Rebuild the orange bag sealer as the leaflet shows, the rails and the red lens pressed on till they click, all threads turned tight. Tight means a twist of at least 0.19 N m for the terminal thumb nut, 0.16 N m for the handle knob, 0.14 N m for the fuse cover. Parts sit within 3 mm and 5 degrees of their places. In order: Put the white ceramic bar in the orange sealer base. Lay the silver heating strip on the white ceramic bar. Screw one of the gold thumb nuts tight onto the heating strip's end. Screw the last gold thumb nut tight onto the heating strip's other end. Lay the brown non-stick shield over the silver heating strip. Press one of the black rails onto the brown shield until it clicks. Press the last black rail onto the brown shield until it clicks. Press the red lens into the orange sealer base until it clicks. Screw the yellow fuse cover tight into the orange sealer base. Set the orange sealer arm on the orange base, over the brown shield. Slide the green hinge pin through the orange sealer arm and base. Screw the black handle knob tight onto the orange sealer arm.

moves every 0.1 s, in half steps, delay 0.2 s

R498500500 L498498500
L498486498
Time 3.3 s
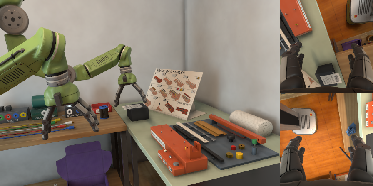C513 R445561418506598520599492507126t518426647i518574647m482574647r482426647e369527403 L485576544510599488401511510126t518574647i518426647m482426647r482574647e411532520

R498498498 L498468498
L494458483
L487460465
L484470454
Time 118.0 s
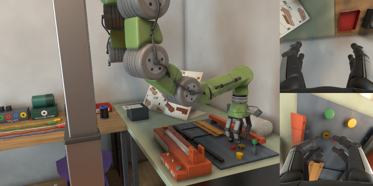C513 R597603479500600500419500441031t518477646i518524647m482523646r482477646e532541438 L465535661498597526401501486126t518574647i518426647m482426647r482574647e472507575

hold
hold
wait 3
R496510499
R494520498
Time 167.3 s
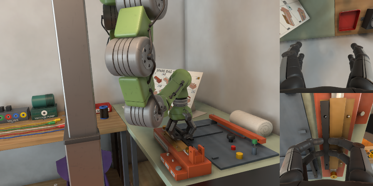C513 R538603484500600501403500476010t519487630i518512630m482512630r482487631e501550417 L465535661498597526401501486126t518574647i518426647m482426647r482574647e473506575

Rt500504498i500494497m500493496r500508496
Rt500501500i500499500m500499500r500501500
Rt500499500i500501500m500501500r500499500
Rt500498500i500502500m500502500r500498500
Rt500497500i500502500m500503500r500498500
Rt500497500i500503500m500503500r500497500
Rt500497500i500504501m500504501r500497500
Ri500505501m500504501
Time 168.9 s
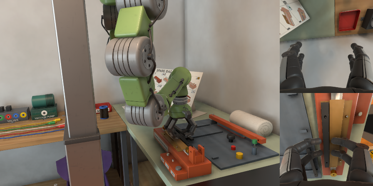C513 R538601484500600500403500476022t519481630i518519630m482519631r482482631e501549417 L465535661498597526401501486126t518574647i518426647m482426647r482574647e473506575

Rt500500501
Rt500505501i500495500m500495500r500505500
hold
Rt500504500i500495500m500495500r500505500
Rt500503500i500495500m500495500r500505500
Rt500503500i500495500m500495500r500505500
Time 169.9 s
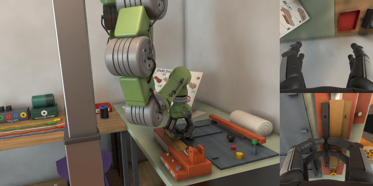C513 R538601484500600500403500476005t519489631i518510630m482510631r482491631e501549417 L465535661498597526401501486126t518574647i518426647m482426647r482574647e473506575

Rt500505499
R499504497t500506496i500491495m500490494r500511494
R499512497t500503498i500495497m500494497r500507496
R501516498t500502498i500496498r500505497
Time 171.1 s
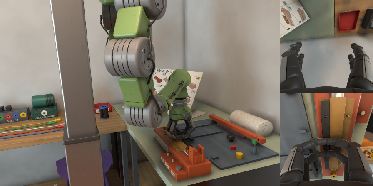C513 R538603484501600501403501476000t519495628i518505628m482506628r482495628e501550417 L464535661498597526401502486126t518574647i518426647m482426647r482574647e473506575

R499516496t500518487i500471478m500471477r500529477
R499498497t500516489i500474481m500473481r500527480
R502482507503498499500t500515490i500476483m500475483r500525482
R507468524510498495500t499514490i500477483m500477483r500524482
R511462548518498491500i500478484r500523482
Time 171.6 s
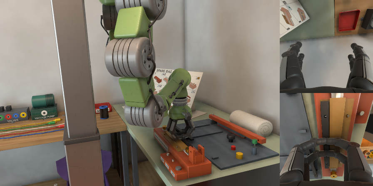C513 R538603484500600500403500476000t519495629i518504629m482505629r482495630e501550417 L465535661498597526401501486126t518574647i518426647m482426647r482574647e472507575

R515466571520496490500t500513491i500479485m500478484r500522483
R518480589513494494500i500480485m500479484r500522484
R523498599503496499500r500521484
R524516600490496505500t500512491i500480486m500480485
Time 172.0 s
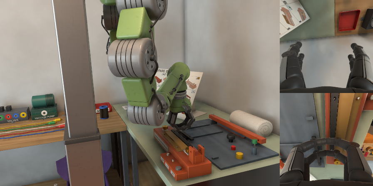C513 R541596493505599510404507474000t518495629i518504630m482505630r482495630e503550421 L465535661498597526401501486126t518574647i518426647m482426647r482574647e473506575

R521528586480496510500t500510493i500483488m500482487r500518487
R512530555484496509500t500506496i500489493m500488492r500512492
R505528521492498504500t500501498i500496497m500495496r500506496
R501520503497500501500t500499499i500500499m500499498r500502498
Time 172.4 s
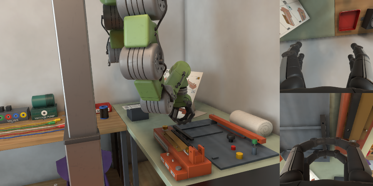C513 R546599516502600504405504470000t519494630i518504630m482505630r482495630e513547444 L465535662498597526401501486126t518574647i518426647m482426647r482574647e473506575

R499510497t500499499r500502498
R499504497r500502498
Rm500498498r500502498
Rm500498499
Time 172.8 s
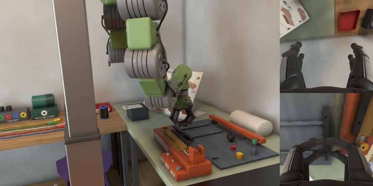C513 R547603520500600500405500469000t519492630i518505630m482507630r482494630e516546449 L465535661498597526401501486126t518574647i518426647m482426647r482574647e473506575

hold
R499500497r500502499
Rt500501500m500498499
hold
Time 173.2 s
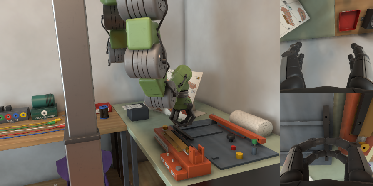C513 R547604520500600500405500470000t519491630i518505629m482507630r482494630e516546449 L465535661498597526401501486126t518574647i518426647m482426647r482574647e473506575

Rt500502500
Ri500498500
hold
R499502497i500498499
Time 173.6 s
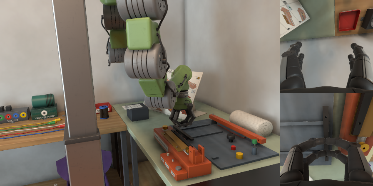C513 R547604520500600500405500470000t519492630i518505630m482507630r482494630e516546449 L465535661498597526401501486126t518574647i518426647m482426647r482574647e473506575

R499512497
R499522497
R499526497i500498499
R498526499
R498522499
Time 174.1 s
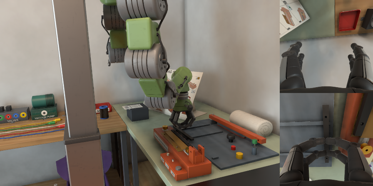C513 R547606520500600500405500470000t519492630i518505630m482507630r482494630e516546449 L465535661498597526401501486126t518574647i518426647m482426647r482574647e473506575

R499516497500500500500
R503508497
R507506498r500502499
R511502500t500504498i500494497m500495497r500505497
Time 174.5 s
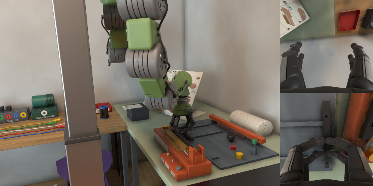C513 R547611520500600500405500470000t519492630i518505630m482506629r482494630e516547449 L465535661498597526401501486126t518574647i518426647m482426647r482574647e473506575

R513502500t500508495i500487492m500487492r500513492
R508502501t500513492i500481487m500481487r500519486
R503498499r500519487
R499488497m500481488r500519487
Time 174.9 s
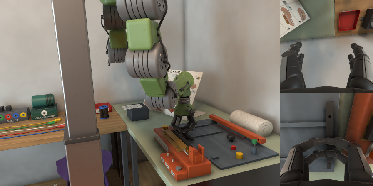C513 R549611521500600500405500470000t519493629i518504629m482506629r482495629e517546450 L465535661498597526401501486126t518574647i518426647m482426647r482574647e473506575

R499476497
R499480497
Rm500481487r500520486
Rt499508495i500487492m500486492r500515491
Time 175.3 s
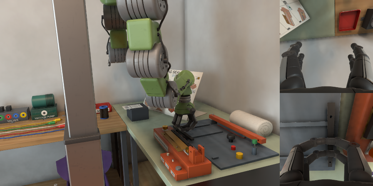C513 R550609521500600500405500470000t519494629i518504629m482505629r482495630e517546450 L465535661498597526401501486126t518574647i518426647m482426647r482574647e473506575

Rt499503498i500493496m500492496r500508496
R498494499t500501499i500497498m500496498r500505497
R498476499t500497499i500502499m500501498r500499498
R499460497t500490501i500511501m500511500r500490500
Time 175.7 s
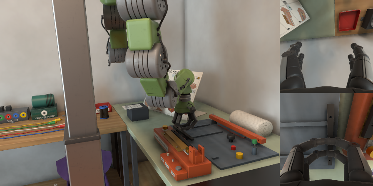C513 R550608521500600500405500470000t518493630i518504630m482505630r482495630e517546450 L465535661498597526401501486126t518574647i518426647m482426647r482574647e473506575

R498476495t500485502i500517501m500516500r500484500
R498500495t500489501m500514501
R499508497m500508501
R501506498i500502500
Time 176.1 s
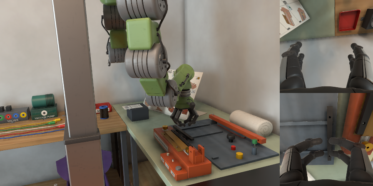C513 R549603521500600500405500470020t518481631i518517630m482517630r482483630e517545450 L465535661498597526401501486126t518574647i518426647m482426647r482574647e473506575

Rm500500501r500500501
Rt500501500m500499500r500501500
Rr500501500
hold
Ri500499500
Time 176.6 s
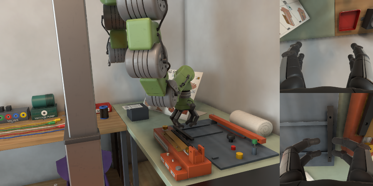C513 R550604521500600500405500470027t518479631i518521630m482521631r482479631e517545450 L465535661498597526401501486126t518574647i518426647m482426647r482574647e473506575

Rt500501500m500499500r500501500
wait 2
R495506496497500508500
R492514497495500515500
R494518498495500520500
R495518496495500520500
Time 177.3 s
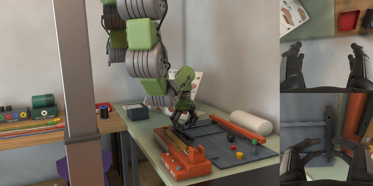C513 R549606520496600498405496470025t518480631i518520630m482520631r482480630e518545451 L465535661498597526401501486126t518574647i518426647m482426647r482574647e473506575

R493518495495500515500
R495518496497500509500
R497520497
R499518497
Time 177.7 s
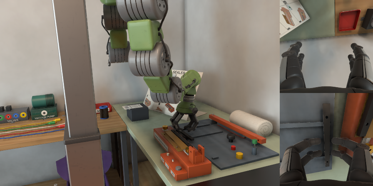C513 R547610520483598494406482470025t518480631i518520630m482520631r482480630e521543455 L465535661498597526401501486126t518574647i518426647m482426647r482574647e473506575

R503508499501502496500
R506502500503500492500
R506498500503500491500
R508496501503500491500
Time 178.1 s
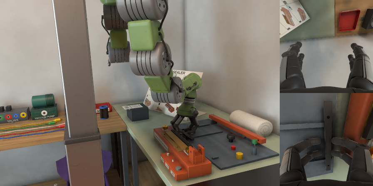C513 R548613520483598495406483471025t518480631i518520630m482520630r482480630e522543456 L465535661498597526401501486126t518574647i518426647m482426647r482574647e473506575

R506496500503500491500
R504498499503500491500
R504498499503500491500
R504496499503500491500
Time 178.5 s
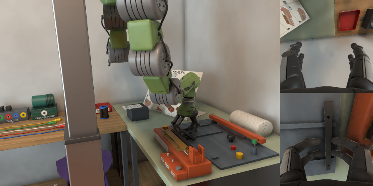C513 R550613521490599497405490470025t518480631i518520630m482520630r482480630e521544454 L465535661498597526401501486126t518574647i518426647m482426647r482574647e473506575

R501496498503500492500
R495498496502500494500
R491498497502500494500
R492498497502500494500
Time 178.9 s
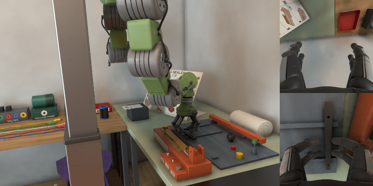C513 R551612521496600499405496470025t518480631i518520630m482520630r482480630e519545453 L465535661498597526401501486126t518574647i518426647m482426647r482574647e473506575

R495498496501500496500
R497498497
hold
hold
